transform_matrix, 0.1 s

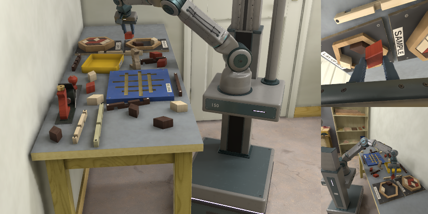R -96 -610 115, -46 -8 -88, 16 -99 1, 34. Base. Camera 1702 238 648, -84 -31 -45, -34 94 -2
matrix: 0.872 0.163 -0.461 -0.096 0.142 -0.987 -0.081 -0.610 -0.469 0.005 -0.883 0.115; gripper: 0.034
base: 0.000 0.000 0.000

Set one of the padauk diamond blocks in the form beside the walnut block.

matrix: 0.883 0.006 -0.469 -0.141 0.003 -1.000 -0.007 -0.600 -0.469 0.005 -0.883 0.108; gripper: 0.031
